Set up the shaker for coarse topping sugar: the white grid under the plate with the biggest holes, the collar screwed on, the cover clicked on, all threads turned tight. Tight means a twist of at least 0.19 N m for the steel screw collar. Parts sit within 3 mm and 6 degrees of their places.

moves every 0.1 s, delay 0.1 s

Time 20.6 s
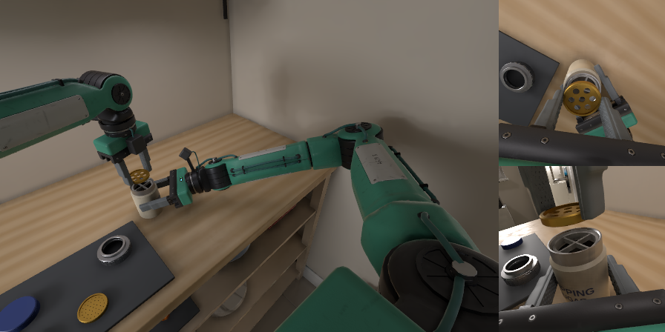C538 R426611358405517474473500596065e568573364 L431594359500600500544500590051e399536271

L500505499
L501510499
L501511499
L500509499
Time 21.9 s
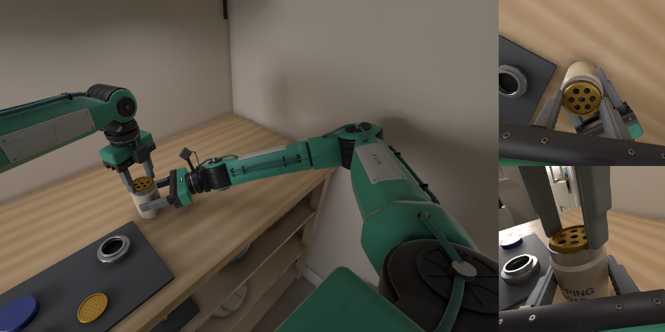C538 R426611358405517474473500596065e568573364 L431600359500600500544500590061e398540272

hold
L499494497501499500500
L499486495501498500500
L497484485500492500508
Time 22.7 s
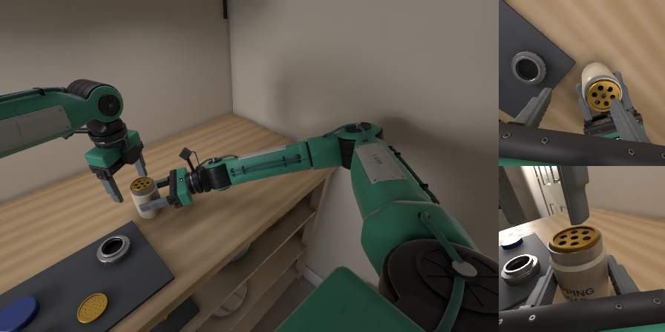C538 R426611358405517474473500596065e568573364 L429596348499600501519500598086e389534263

L488513453499465499500e472494470
L490520458499467500500
L492528467499471500500
L495530478500479500500
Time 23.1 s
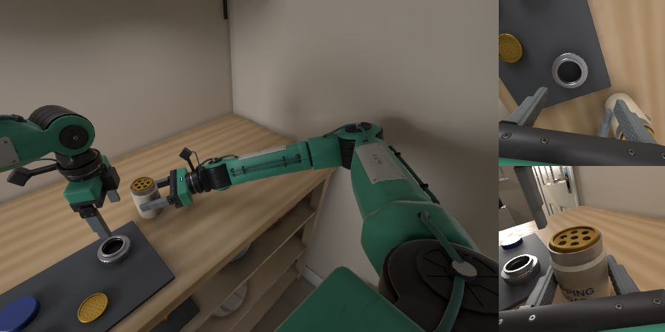C538 R426611358405517474473500596065e568573365 L424602329500600500469500595094e377530250

L497525489500490500500
L499515496
L500507498
hold
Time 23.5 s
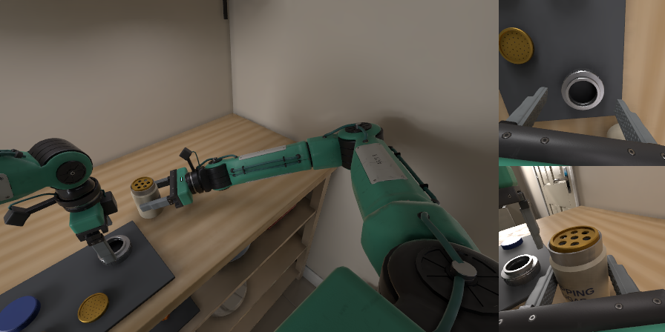C538 R426611358405517474473500596065e568573364 L423612324500600500451500587094e374534248

hold
hold
L500504500
L500510500500500500495
L500515499e501507504
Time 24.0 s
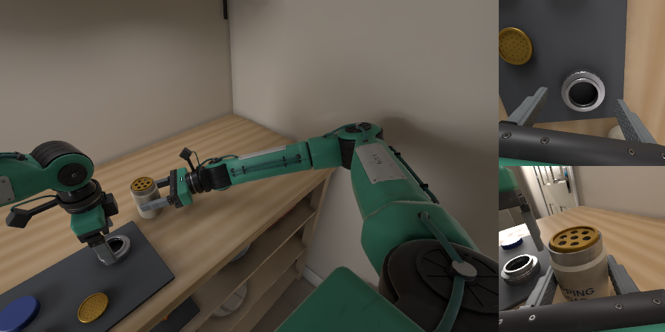C538 R426611358405517474473500596065e568573364 L423613324500600500451500587094e374535248

L500517500e501508504
L500515500e501508504
L500511499
L500505499
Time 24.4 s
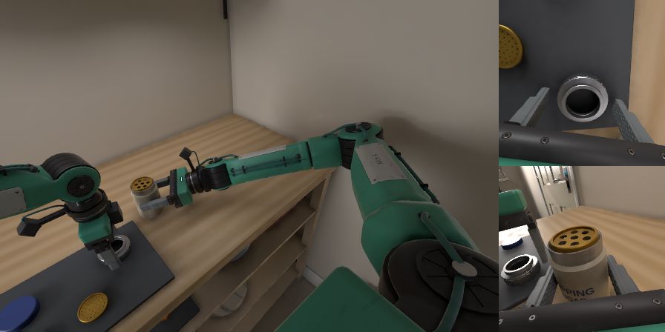C538 R426611358405517474473500596065e568573364 L423620324500600500451500587089e374537249

hold
hold
L500499499500500499460
L500499499500500499460
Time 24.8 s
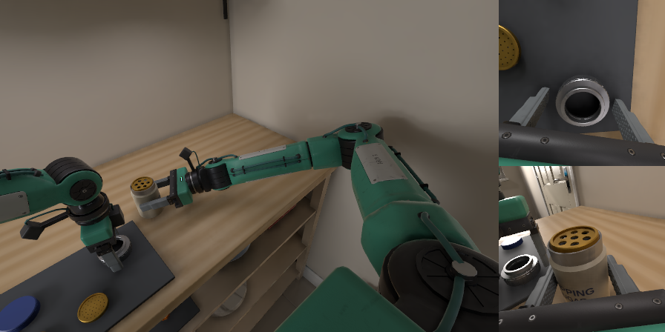C538 R426611358405517474473500596065e568573364 L423622324500600500451500587089e374538250

L500500499500500500460
L500500499500500500490
L500498499500500500490
L500491499500500500490
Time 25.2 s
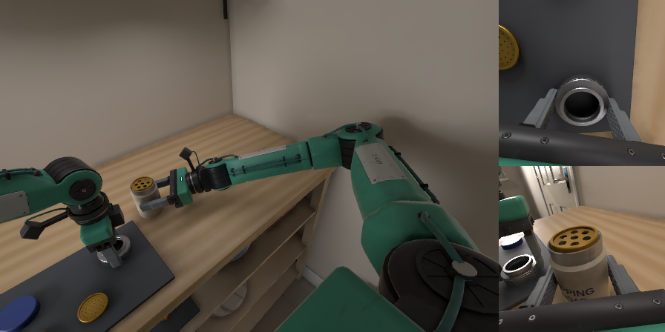C538 R426611358405517474473500596065e568573364 L423622324500600499451501587067e374538250

L500481499
L500468498501498500500
L500459500500495500500
L502455506500491500500e508478500
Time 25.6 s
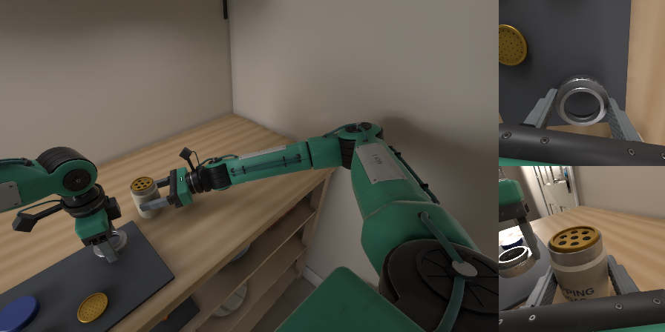C538 R426611358405517474473500596065e568573364 L423614324500600500450500587067e374535248

L504456514500488500500e514478506
L507463526500486500500e521485517
L509473536500486500500e526493525
L510483543500486500500e531500531
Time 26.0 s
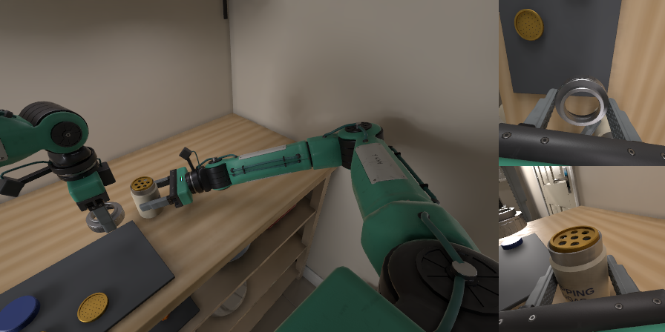C538 R426611358405517474473500596065e568573365 L424596331500600500436500577067e379526251

L510489544501486500500e534505534
L510493543501488500500e535508532
L510495538501491500500
L507501528501495501500
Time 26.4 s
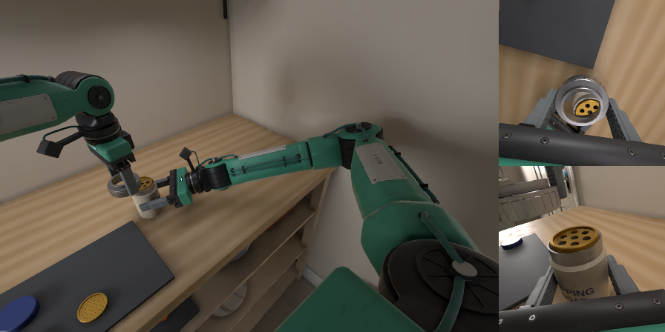C538 R426611358405517474473500596065e568573364 L429591350501600499422501563067e393527264

L504505517
L501504508501500500500
hold
hold
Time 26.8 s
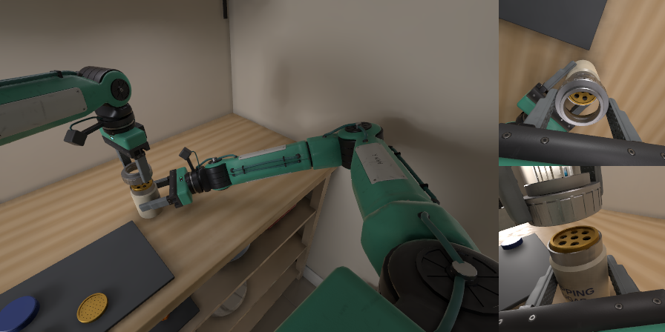C538 R426611358405517474473500596065e568573364 L431592359500600500420500559067e401530270

hold
L499507499
L499514500
L499516500
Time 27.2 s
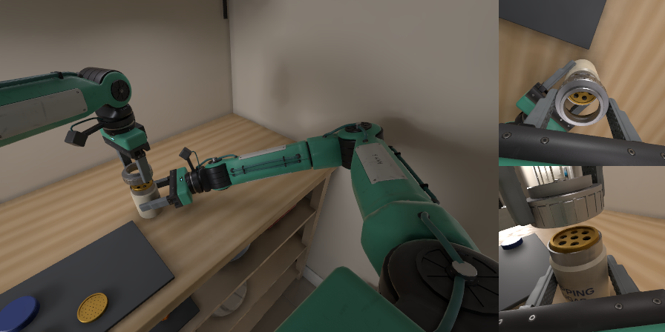C538 R426611358405517474473500596065e568573364 L431593359500600500420500559067e401531270

L500512499
L500509498
L500506499
L500504499
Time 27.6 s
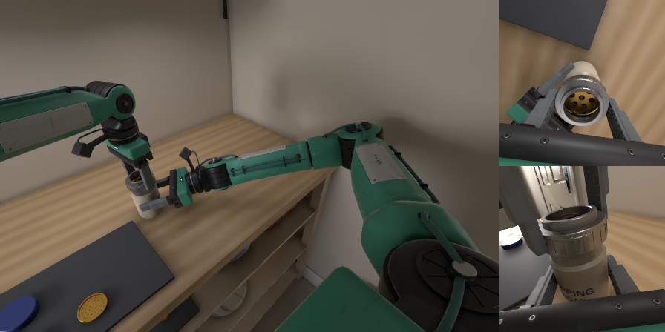C538 R426611358405517474473500596065e568573364 L431599359500600500420500559067e400534271

L499503499
hold
hold
L499502499500523500500e501505502
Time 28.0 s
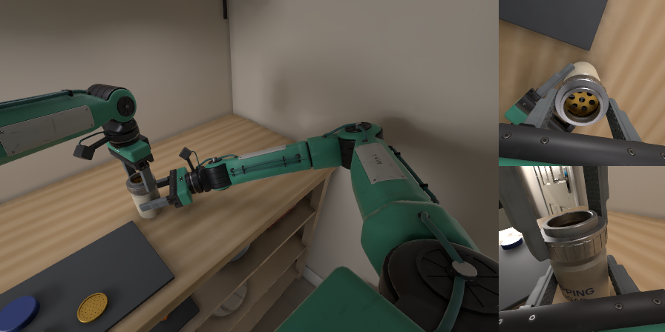C538 R426611358405517474473500596065e568573365 L431600360500600500420500559067e400535272

L500502499501546500500
L500502499501555500500e499508502
L500502500501556500500
L500502500501556501500
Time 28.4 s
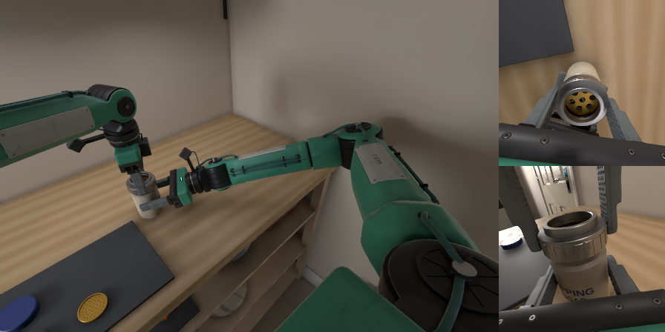C538 R426611358405517474473500596065e568573365 L431600360500600500471501596067e400536272

L500502500501556500500e499509501
L500502500501556500500
L500502500501556500500
L500502500501556500500e499508501
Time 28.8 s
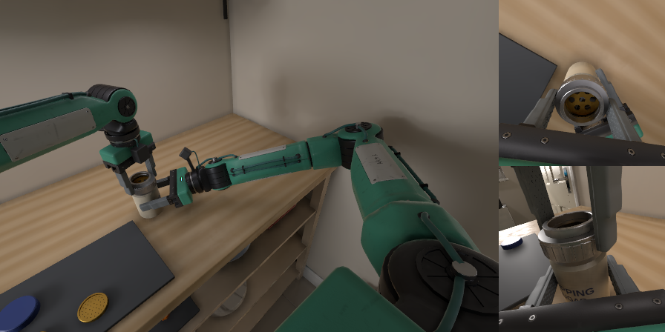C538 R426611358405517474473500596065e568573365 L431600359500600499551501586067e399539272

L500502500501556500500
L501502499501556500500
L501502499501556500500e499506500
L501502499501556499500
